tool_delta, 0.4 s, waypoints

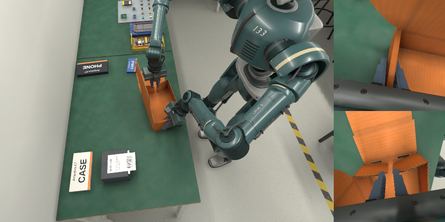R -59 878 681, -4 100 -2, 95 4 30, 18. L -11 922 471, -56 80 -20, -30 3 95, 14. Base. Camera 952, 0 86 51, 100 0 0

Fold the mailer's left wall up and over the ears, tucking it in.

R503500502499500500505 L506499500503502501492 B500500500
